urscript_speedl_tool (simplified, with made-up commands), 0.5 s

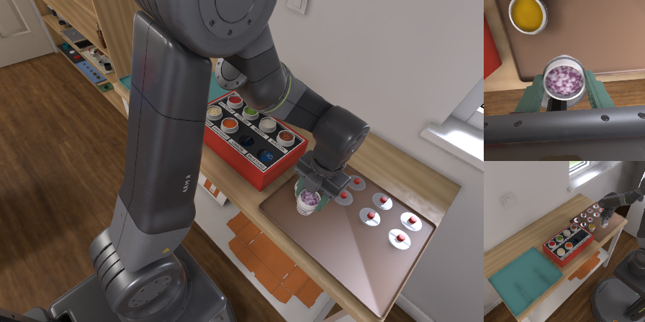R 210 557 353, 0 100 -1, 69 -1 -72, 52. Base. Camera 689, 5 77 64, 100 -7 0

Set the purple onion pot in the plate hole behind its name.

speedl(in_tool([0.043, -0.218, -0.044, 0.00, 0.00, 0.00]), a=5)
rq_move(157)
set_base([0.000, 0.000, 0.000])
